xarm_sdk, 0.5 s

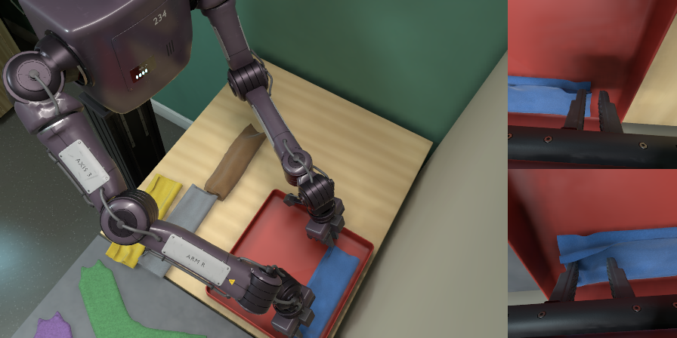R 704 -146 825, 36 5 -93, -14 99 0, 36. L 631 74 842, 37 5 -93, -14 99 0, 15. Base. Camera 722 -386 1957, -30 38 -88, 76 64 2
right.set_servo_cartesian([704.3, -146.2, 825.1, 179.9, 21.6, -172.1])
right.set_gripper_position(275)
left.set_servo_cartesian([631.4, 73.6, 841.9, 180.0, 22.0, -172.2])
left.set_gripper_position(119)
base.move(0.0, 0.0, 0.0)

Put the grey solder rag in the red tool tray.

right.set_servo_cartesian([687.0, -148.1, 827.5, 179.9, 21.6, -172.1])
left.set_servo_cartesian([625.7, 69.3, 856.3, 179.9, 22.0, -172.2])
left.set_gripper_position(150)
base.move(-0.1, 0.2, 0.0)
